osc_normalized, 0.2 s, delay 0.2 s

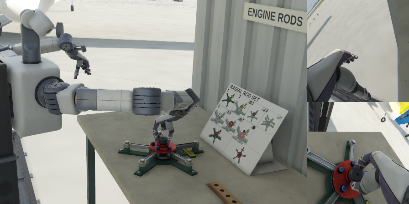R 503 -284 88, -1 0 -100, -40 92 0, 34, tips 14 22 124, 24 70 125, 5 71 125, -11 43 56, -22 42 51. L 470 450 202, 0 0 -100, -91 -42 0, 96, tips 15 12 123, 21 -106 124, 4 -106 125, -13 -107 122, -28 -104 102. Base. Camera -450 -1586 796, 54 78 -32, 83 -56 3

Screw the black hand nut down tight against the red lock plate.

[0.000, -0.003, -0.004, 0.000, -0.001, 0.351, 0.10, -0.002, -0.031, 0.001, 0.001, 0.032, -0.003, 0.000, 0.036, 0.002, 0.000, 0.000, 0.000, 0.000, 0.000, 0.000, 0.000, 0.000, 0.000, 0.000, 0.000, 0.000, -1.00, 0.000, 0.000, 0.000, 0.000, 0.000, 0.000, 0.000, 0.000, 0.000, 0.000, 0.000, 0.000, 0.000, 0.000, 0.000, 0.000, 0.000, 0.000]
